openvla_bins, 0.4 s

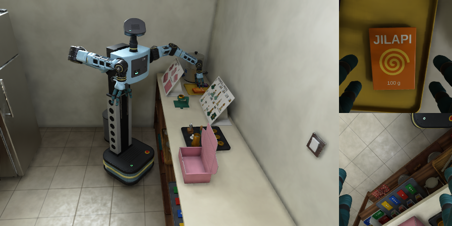R -306 -90 1508, -9 84 53, 55 -41 73, 112, tips 19 -66 131, 19 66 131, -19 66 131, -19 -66 131. L 306 -294 2389, 8 82 57, 25 53 -81, 88, tips 19 52 131, 19 -52 131, -19 -52 131, -19 52 131. Base. Camera 1093, 9 -84 -53

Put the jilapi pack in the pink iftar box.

128 128 128 128 128 128 255 128 128 128 128 128 128 128 128 128 128 128 128 120 157 150 128 123 125 202 128 128 128 128 128 128 128 128 128 128 128 128 128 128 128
